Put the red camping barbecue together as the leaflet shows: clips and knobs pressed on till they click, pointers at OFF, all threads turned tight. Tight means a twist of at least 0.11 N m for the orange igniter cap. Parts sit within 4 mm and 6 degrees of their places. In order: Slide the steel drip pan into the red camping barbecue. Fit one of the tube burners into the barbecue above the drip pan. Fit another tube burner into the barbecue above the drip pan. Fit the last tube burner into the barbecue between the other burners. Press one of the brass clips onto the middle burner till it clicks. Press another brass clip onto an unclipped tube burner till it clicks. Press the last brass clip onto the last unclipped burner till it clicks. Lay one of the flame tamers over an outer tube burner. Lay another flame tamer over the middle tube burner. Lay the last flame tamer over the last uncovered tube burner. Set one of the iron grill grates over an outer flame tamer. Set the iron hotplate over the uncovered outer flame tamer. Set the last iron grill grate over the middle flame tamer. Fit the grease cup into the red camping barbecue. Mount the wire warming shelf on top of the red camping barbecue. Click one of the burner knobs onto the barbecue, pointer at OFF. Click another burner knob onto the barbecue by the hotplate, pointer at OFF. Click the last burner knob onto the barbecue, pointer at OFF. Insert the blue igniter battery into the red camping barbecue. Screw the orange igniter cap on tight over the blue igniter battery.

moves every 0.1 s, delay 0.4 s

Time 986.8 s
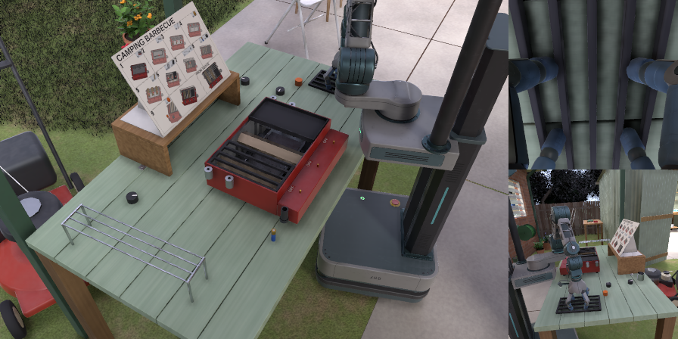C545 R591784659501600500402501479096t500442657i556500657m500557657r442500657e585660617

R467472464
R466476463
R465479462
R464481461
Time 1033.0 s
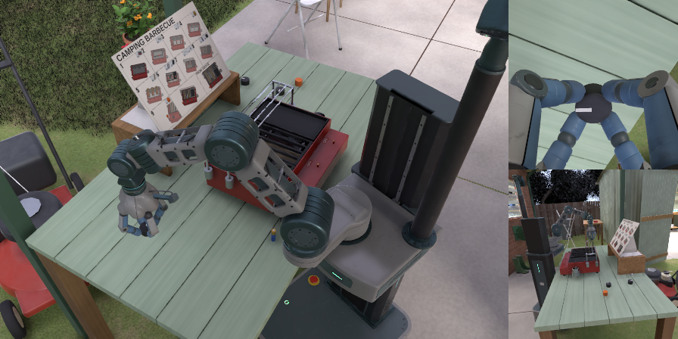C545 R424753441500600500426500432030t500475656i525500657m500524657r476500657e489659426

R519499455499474499500
R519500455500474500500
R520499454500474500500t500530483r546501464
R521499453500474500500
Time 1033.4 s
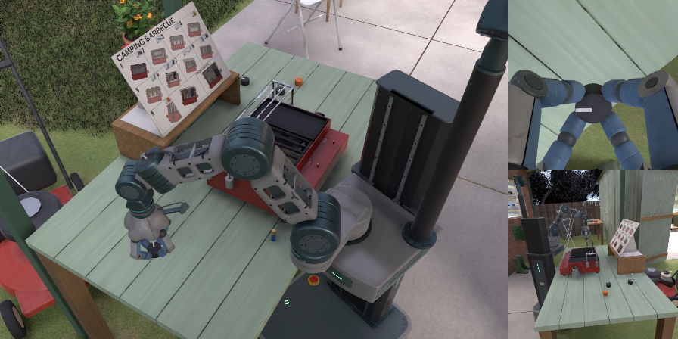C545 R434752421500600500462500408030t500475656i525500657m500524657r476500657e497654417

R521499452500474500500
R522499450500474499500
R522498449499474499500
R522498450499475500500e517500479
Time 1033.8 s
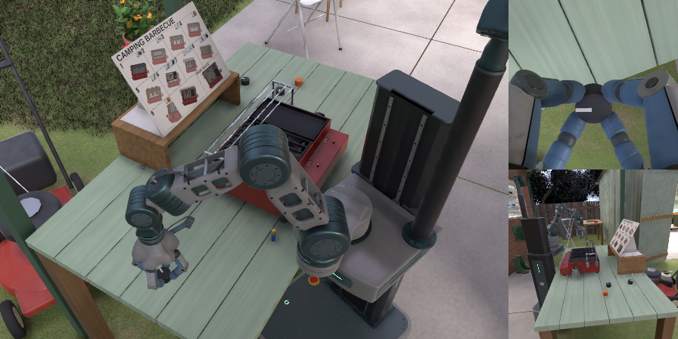C545 R443752401500600500500500400030t500475656i525500657m500524657r476500657e505652408

R521497454500477500500
R517497465500482500500
R509498479499488500500
R503499491499494500500
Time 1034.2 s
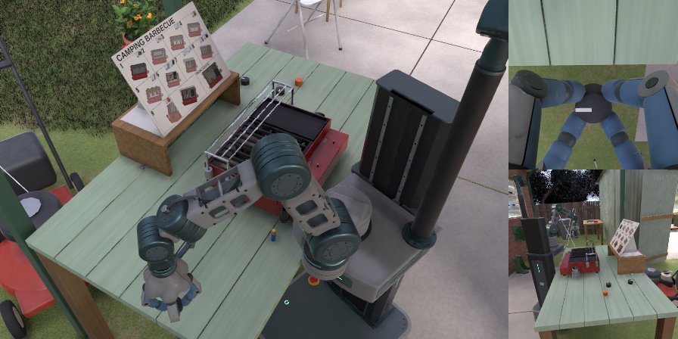C545 R451751382500600499533499406030t500475656i525500657m500524657r476500657e512651400

R501499497
hold
R500500501
hold
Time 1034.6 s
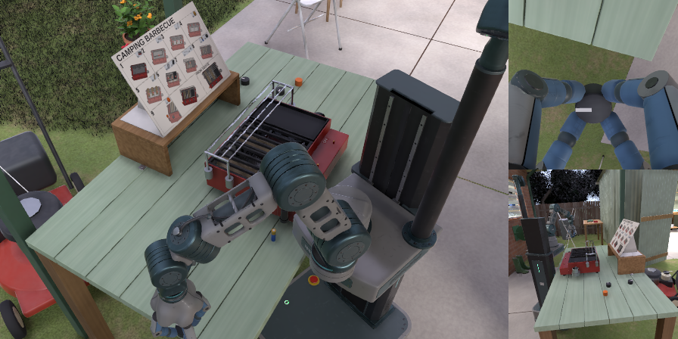C545 R456750372500600499551499414030t500475656i525500657m500524657r476500657e515651396

B495500503
Rt500529483i454501464m499453463r546501464 B485500507
B474500512
B465499518
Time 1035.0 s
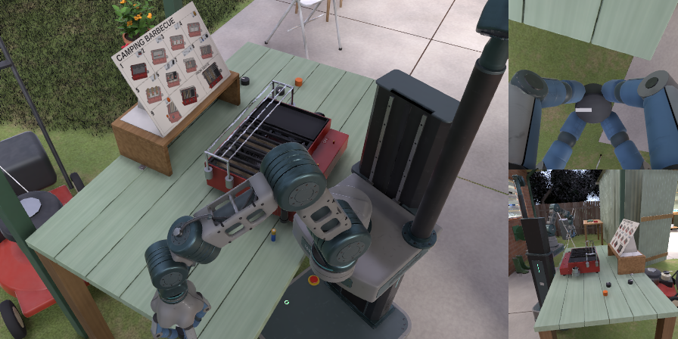C545 R456750372500600499551499414030t500475656i525500657m500524657r476500657e515651396

B456499522
R501499500 B449499524
B443499526
B438498529
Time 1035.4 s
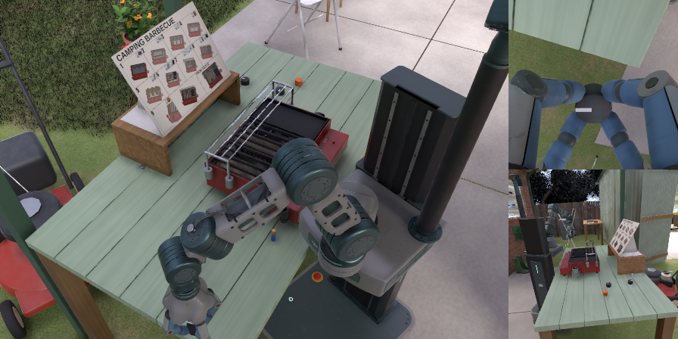C545 R467751375500600499554499416030t500475656i525500657m500524657r476500657e525651401

B435498530
B435498530
R500500500 B435498529
B437498528
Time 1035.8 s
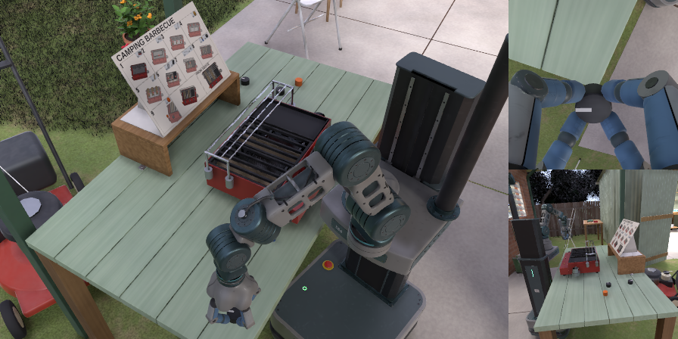C545 R493750383500600499561499420030t500475656i525500657m500524657r476500657e548651414

B442498526
R499500500 B448499523
B455499519
B463499517
